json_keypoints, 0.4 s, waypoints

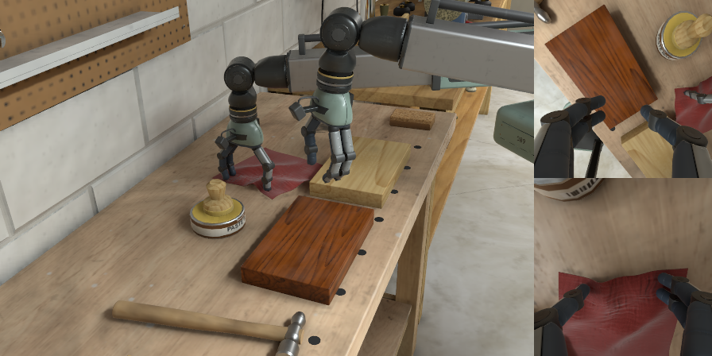R 657 -473 16, 1 -1 -100, 55 -84 1, 92, tips 0 -55 145, 12 55 146, -12 54 146. L 590 -215 154, 11 -7 -99, 17 -98 8, 48, tips 0 33 146, 12 -32 147, -12 -32 147. Camera 969 613 615, -28 -84 -47, -94 34 -5
{"right": {"points": [656.8, -471.6, 136.1, 626.7, -426.1, 15.4, 688.2, -520.0, 16.9], "thumb": [0.0, -54.8, 144.9], "index": [11.5, 55.1, 145.8], "middle": [-11.5, 54.0, 145.8]}, "left": {"points": [576.6, -206.7, 272.5, 596.0, -247.8, 156.4, 584.6, -181.4, 150.7], "thumb": [0.0, 32.9, 145.7], "index": [11.5, -31.7, 146.5], "middle": [-11.5, -31.9, 146.7]}}

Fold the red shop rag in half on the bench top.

{"right": {"points": [656.4, -470.9, 134.4, 627.9, -428.1, 13.4, 686.6, -517.7, 15.3], "thumb": [0.0, -49.6, 145.7], "index": [11.5, 50.0, 147.0], "middle": [-11.5, 49.0, 147.1]}, "left": {"points": [576.6, -206.7, 272.7, 596.0, -247.8, 156.6, 584.5, -181.2, 150.8], "thumb": [0.0, 33.1, 145.7], "middle": [-11.5, -32.2, 146.7]}}
